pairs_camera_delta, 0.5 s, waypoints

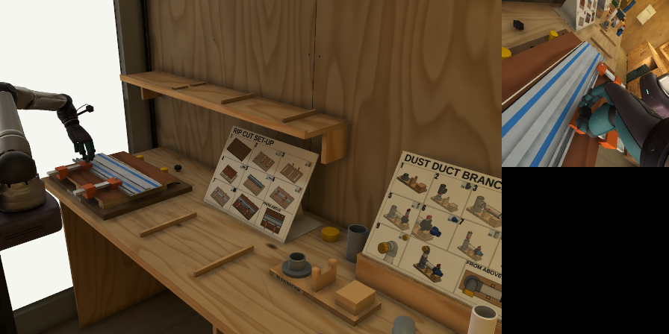R -662 -40 2022, 1 93 37, 72 25 -65, 25, tips 16 27 124, 24 65 125, 7 68 126, -10 42 61, -21 40 56. Base. Camera 811, -1 -93 -37

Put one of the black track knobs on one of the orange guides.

position x=-1 y=+1 z=+1 rotation rx=-0.1 ry=-0.3 rz=+0.4 grip=+4 thumb thumb_x=+0 thumb_y=-3 thumb_z=+0 index index_x=+0 index_y=+3 index_z=+0 middle middle_x=+0 middle_y=+3 middle_z=+0 ring ring_x=+0 ring_y=+0 ring_z=+0 little little_x=+0 little_y=+0 little_z=+0 | base forward=+0 left=+0 turn_left=+0.0
